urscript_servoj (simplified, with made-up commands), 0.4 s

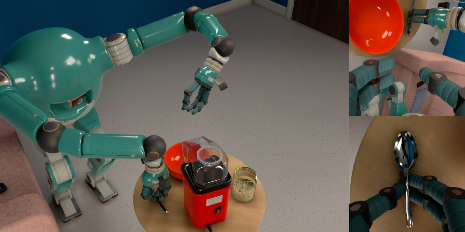R joints 130 20 -79 46 92 -88 -35, 639 68 18, -6 0 -100, 1 100 0, 2, tips 0 -10 145, 12 9 147, -12 10 146. L joints 141 107 -90 101 -38 73 -60, 537 280 230, 9 -68 -72, 15 -71 69, 30, tips 0 24 145, 12 -23 146, -12 -23 146. Torso joints 141. Camera 1370 -345 1024, -65 44 -62, 57 82 -2
right: servoj([2.2617, 0.3491, -1.3730, 0.8096, 1.5984, -1.5428, -0.6086])
right: rq_move(251)
right: set_thumb([0.000, -0.010, 0.145])
right: set_index([0.012, 0.009, 0.147])
right: set_middle([-0.012, 0.010, 0.146])
left: servoj([2.4583, 1.8723, -1.5653, 1.7586, -0.6642, 1.2733, -1.0405])
left: rq_move(194)
left: set_thumb([0.000, 0.024, 0.145])
left: set_index([0.012, -0.023, 0.146])
left: set_middle([-0.012, -0.023, 0.146])
set_torso([0.141])

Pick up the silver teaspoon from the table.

right: servoj([2.2862, 0.3639, -1.3555, 0.8424, 1.6050, -1.5745, -0.5929])
right: rq_move(255)
right: set_thumb([0.000, -0.003, 0.143])
right: set_index([0.012, 0.004, 0.145])
right: set_middle([-0.012, 0.006, 0.145])
left: servoj([2.3052, 1.8855, -1.6500, 1.8273, -0.3288, 0.9396, -1.3248])
left: rq_move(193)
left: set_thumb([0.000, 0.025, 0.145])
